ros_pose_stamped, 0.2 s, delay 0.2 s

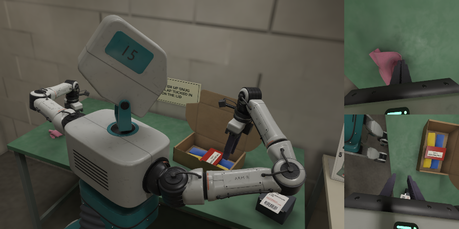R 403 -228 264, -1 15 -99, 100 7 0, 40. L 328 709 32, 0 0 -100, -10 -99 0, 2. Camera -457 -604 901, 70 54 -47, 63 -77 5
right_pose: {position: {x: 0.4029, y: -0.2275, z: 0.2637}, orientation: {x: -0.680, y: -0.729, z: -0.052, w: 0.058}}
right_gripper: {position: 0.0403}
left_pose: {position: {x: 0.3278, y: 0.7085, z: 0.0319}, orientation: {x: -0.999, y: 0.052, z: 0.000, w: 0.002}}
left_gripper: {position: 0.0025}

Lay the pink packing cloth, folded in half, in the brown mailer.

right_pose: {position: {x: 0.4035, y: -0.2254, z: 0.2625}, orientation: {x: -0.680, y: -0.728, z: -0.058, w: 0.062}}
right_gripper: {position: 0.0443}
left_pose: {position: {x: 0.3329, y: 0.6906, z: 0.0716}, orientation: {x: -0.998, y: 0.058, z: -0.002, w: 0.005}}
left_gripper: {position: 0.0031}
